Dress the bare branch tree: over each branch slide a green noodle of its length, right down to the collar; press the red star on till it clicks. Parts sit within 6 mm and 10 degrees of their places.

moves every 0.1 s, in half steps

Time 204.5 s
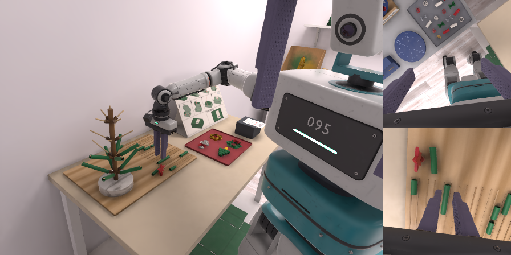C526 R477635453500600500420500560022e542550487 L529523297500600500459500591128e594478267

hold
R500510500
R500524497
R500530497
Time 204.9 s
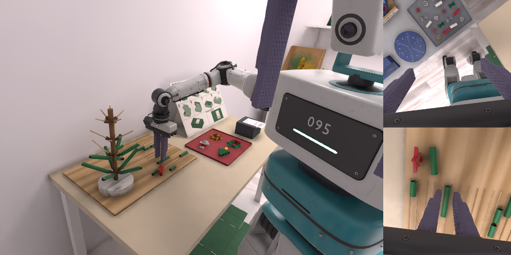C526 R477637453500600500420500560022e541549487 L529522297500600500459500591128e594478267

R500528500
R500520500
R500512500
hold
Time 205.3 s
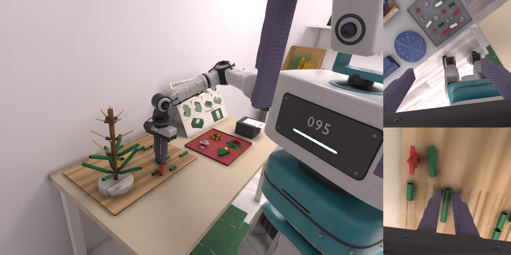C526 R477642453500600500420500560022e539549486 L529523297500600500459500591128e594478267

hold
R500500500500500500478
hold
hold
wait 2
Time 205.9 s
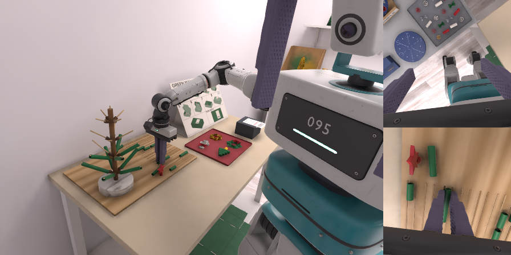C526 R477642453500600500420500560011e539549486 L529523297500600500459500591128e594478267

hold
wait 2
R500490500
R495476496499502502500e509508501
R475452487488508506500e515512503
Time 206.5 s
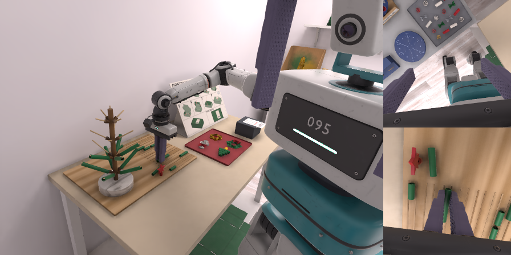C526 R477640453500600499420500560011e540550486 L529522297500600500459500591128e594478267

R450434474475514511500e515512503
R422430461459522515500
R397432455447530518500
R385432458441534517500
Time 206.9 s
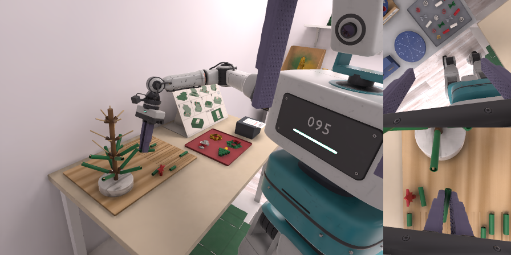C526 R457623444484593468433514573011e540551486 L529523297500600500459500591128e594478267

R383430464439534513500
R384428470440532508500
R386428474440532504500
R392430471440530501500
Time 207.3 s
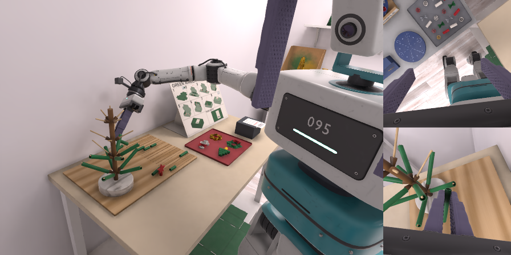C526 R432607438469569435450546573011e529548483 L529522297500600500459500591128e594478267

R400434467441526499500
R408442460440522498500
R413450449438518497500
R430462449444514496500
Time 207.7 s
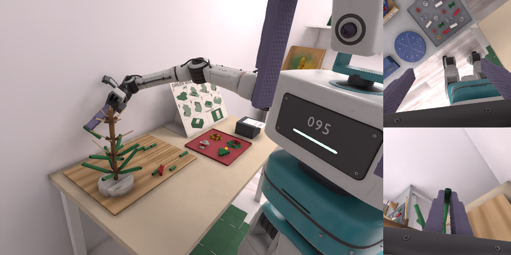C526 R412595428459536416460576552011e512546472 L529522297500600500459500591128e594478267

R461478459458510497500
R486490475474506498500
R498496489
R501500496497502500500
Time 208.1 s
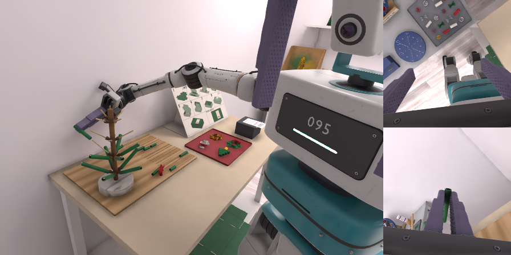C526 R409593424456523413463583540011e507550467 L529522297500600500459500591128e594478267

hold
hold
R507504497500498500500
R515508493
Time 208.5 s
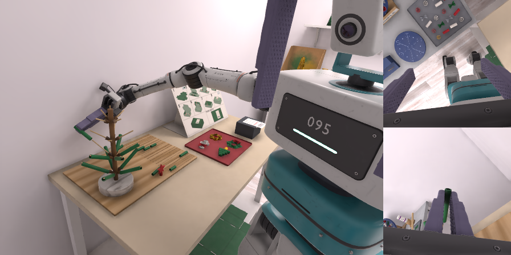C526 R410593423456522413462584540011e507549468 L529523297500600500459500591128e594478267

R517510493
R518508496
R525514493
R533520489
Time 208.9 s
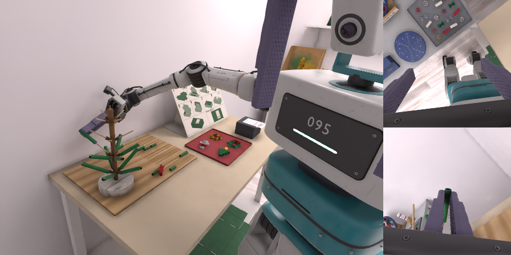C526 R415596421456522413462584540011e511549472 L529523297500600500459500591128e594478267

R543526485
R548528485
R541524488
R530518490501500498511
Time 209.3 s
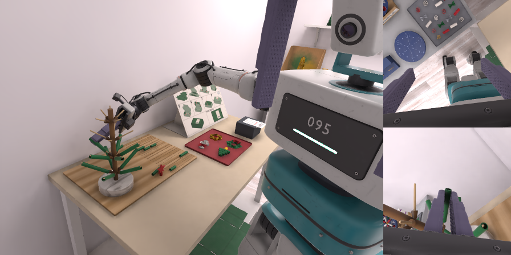C526 R423601419456522413462584540011e518549477 L529522297500600500459500591128e594478267

R515510493
R504502498500498500500
hold
hold
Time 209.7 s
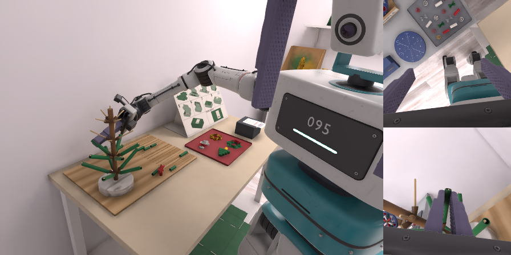C526 R425602418456522413463584540011e519549477 L529523297500600500459500591128e594478267

hold
R500500500
hold
hold
hold
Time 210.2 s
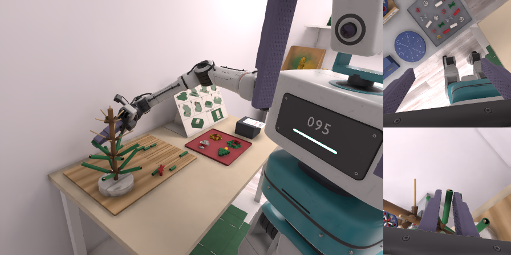C526 R425602418456522413463584540022e519549477 L529523297500600500459500591128e594478267

R504498508
R509498521503500500500
R513500547521496498500
R517510569544492497500
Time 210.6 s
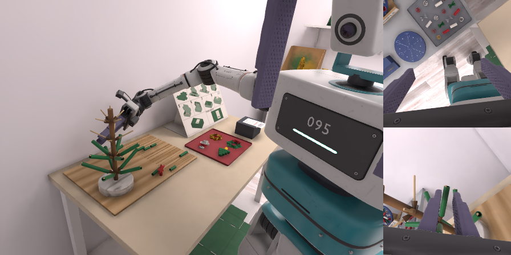C526 R427603425458532415462579549022e522548479 L529523297500600500459500591128e594478267

R518528585563486499500
R517544589574480500500
R520560599578472502500
R527570606576466504500
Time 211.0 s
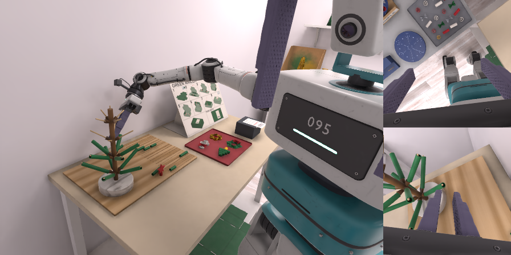C526 R432613446471573438451544575022e525547481 L529523297500600500459500591128e594478267

R532574610574460500500
R535572612574456494500
R533568611571456487500
R530560608570458482500
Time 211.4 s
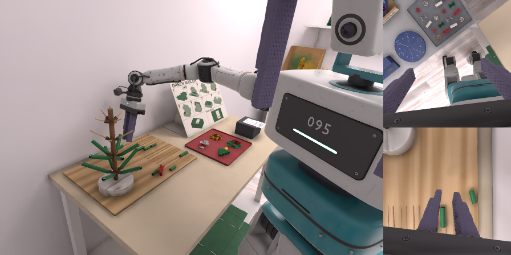C526 R439627470489597478429508570022e521546478 L529522297500600500459500591128e594478267

R522550582556466481500
R512540548533480485500
R506526522516490492500
R503510507
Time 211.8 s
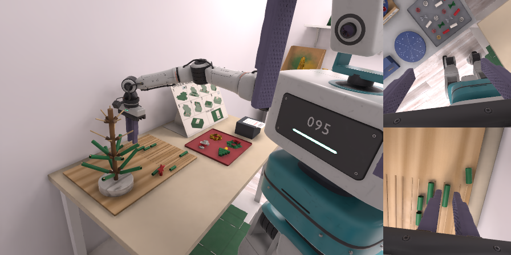C526 R442634480500600499420500560022e514547474 L529523297500600500459500591128e594478267

hold
hold
R500514500
R500526500
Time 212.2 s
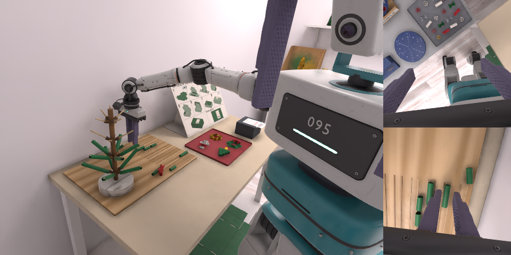C526 R442636480500600500420500560022e514547474 L529522297500600500459500591128e594478267

R500530497
R498528499
R500522500
R502514501
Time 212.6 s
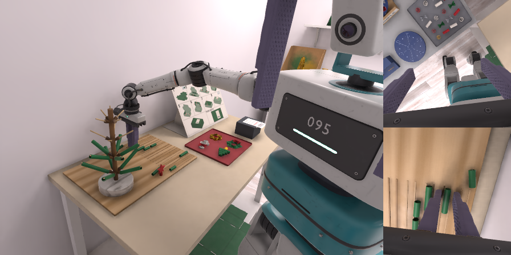C526 R442642479500600500420500560022e512549472 L529523297500600500459500591128e594478267

hold
hold
R498500499500500500478
hold
hold
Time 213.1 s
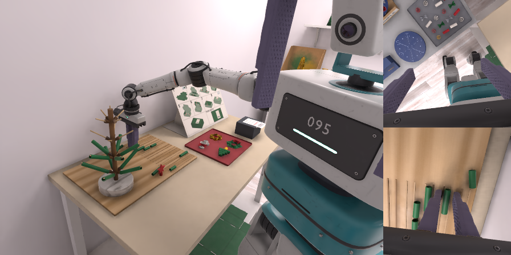C526 R442642479500600500420500560022e512549472 L529523297500600500459500591128e594478267

hold
hold
hold
hold
hold
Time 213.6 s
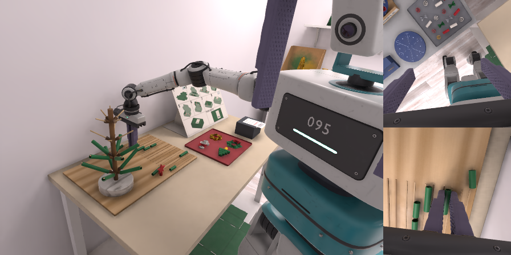C526 R442642479500600500420500560011e512549472 L529523297500600500459500591128e594478267

R500492500
R500478497
R496454485496502499500
R491434469486506499500
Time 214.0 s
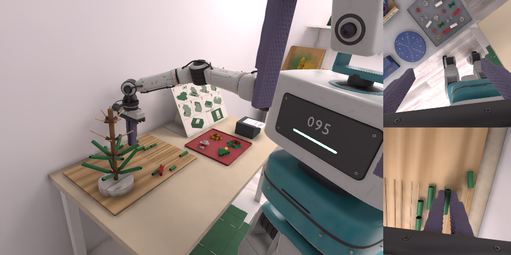C526 R441635477500600497421502561011e513548473 L529522297500600500459500591128e594478267

R477426439472510502500e494484498
R465428413460514503500e483486490
R457430399458514507500e482492487
R451430400459514509500e488496489
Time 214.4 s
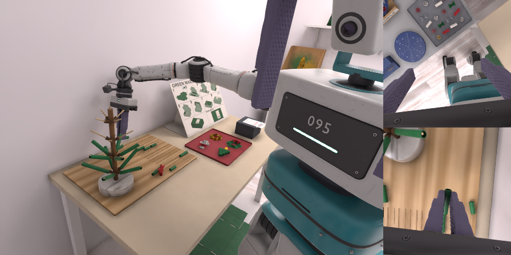C526 R433619458494595469427517566011e511545472 L529523297500600500459500591128e594477267

R449428404460516511500e491496489
R448426405459518512500e493496493
R448424405460518511500e493494493
R452422406458516507500
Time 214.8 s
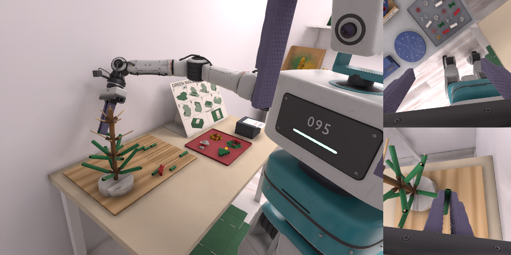C526 R421603437481581444434532568011e509544470 L529522297500600500459500591128e594478267

R461422405454514499500
R468424405450512491500
R479426403447508481500
R491436410448506477500
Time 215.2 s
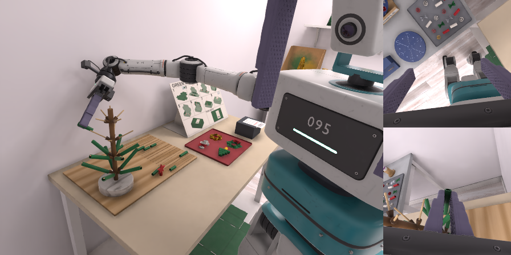C526 R415588419481560422442557558011e503545464 L529522297500600500459500591128e594478267

R501456434458502479500
R508476461473500486500
R506490482486498492500
hold
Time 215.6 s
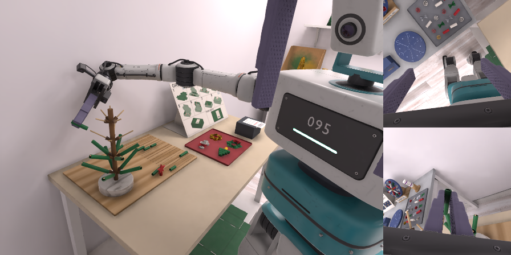C526 R416581409487543411450575543011e499547460 L529522298500600500459500591128e594478267

R501502498500500500500
R502502501
hold
hold
hold
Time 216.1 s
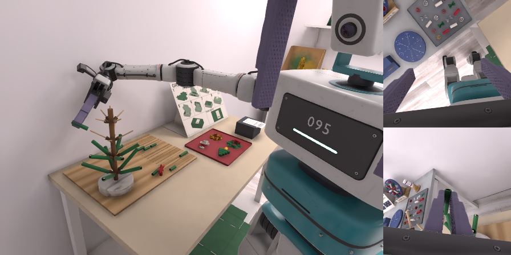C526 R416581409487543411450575543011e499547460 L529522297500600500459500591128e594478267

R507504500
R514508501
R519510501
R520510502
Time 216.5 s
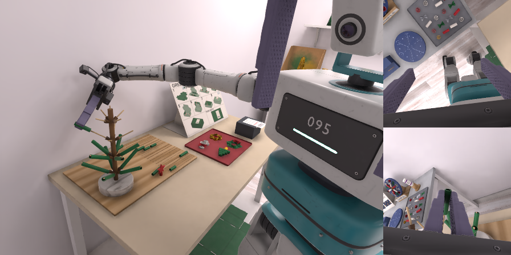C526 R419583409486543411450575543011e502548463 L529522297500600500459500591128e594478267

R528516506
R538522505
R542524506
R535520506501500498511
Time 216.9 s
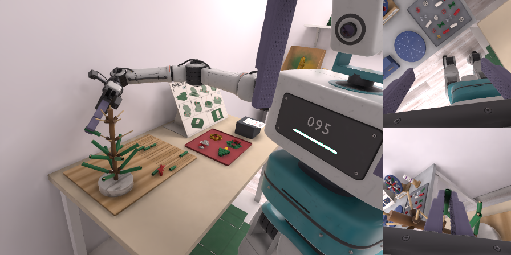C526 R425587410486543411450575544011e510548470 L529523297500600500459500591128e594478267

R519512504
R507504500500498500500
hold
R500500500
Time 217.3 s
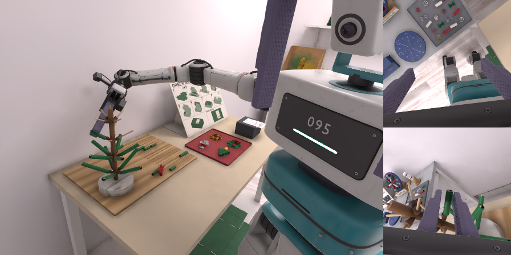C526 R429589410487543411450575543022e512548472 L529523297500600500459500591128e594478267

hold
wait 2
R501496508500500500496
R502490524
R506478556501500506500
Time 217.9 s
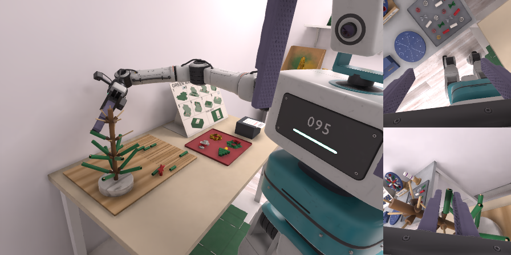C526 R429588413487543411450575543022e512548472 L529523297500600500459500591128e594478267

R511470587504496515500
R516482603510490537500
R520502601517482562500
R524524576522472578500
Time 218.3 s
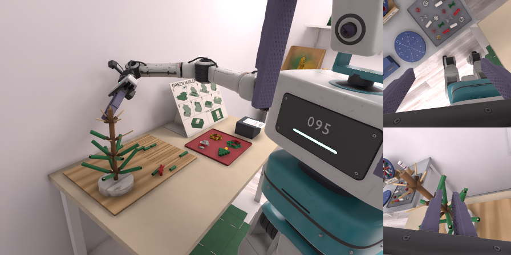C526 R433584433481545413429554544018e519547477 L529523297500600500459500591128e594478267

R525538548528466584500
R528546526529460586500
R534548515531458587500
R537548507532454585500
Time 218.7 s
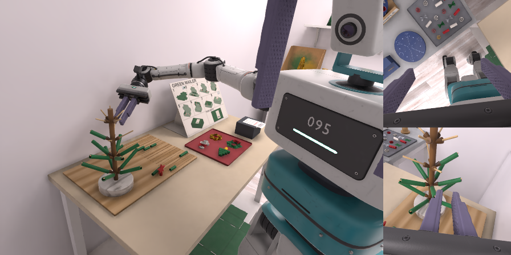C526 R439594440474550417403490524018e529545482 L529523297500600500459500591128e594478267

R540546502533452581500e541500518 Le500500500
R542546496534448579500e541502515
R546544494534446579500e540500517
R551544498534444576500e539500514
